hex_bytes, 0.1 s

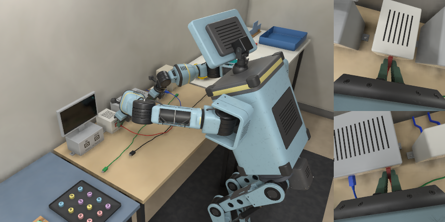R -92 1023 1703, -36 90 26, 58 0 82, 11. L -258 1022 1464, -37 89 25, 58 1 82, 11. Base. Camera 1076, 0 54 84, 100 0 0

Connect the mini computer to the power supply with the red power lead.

7FB7FF7FD8007F77FFC408018008008007F4802C40800800800
